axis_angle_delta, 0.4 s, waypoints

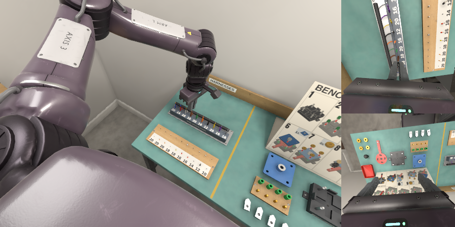R 482 -353 322, 0 0 -100, 0 100 0, 110. L 512 211 99, 0 0 -100, -97 24 0, 6. Base. Head 35 54. Camera 116 41 641, 47 33 -81, 57 -82 0

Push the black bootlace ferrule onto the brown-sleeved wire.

right position: 0.0 0.0 0.0; rotation: -0.36 -0.93 -0.10 0.1
left position: 0.0 0.0 -0.5; rotation: 0.97 -0.10 0.23 0.1; gripper: 0.0
base: 0.0 0.0 0.0
head: -0.1 0.0
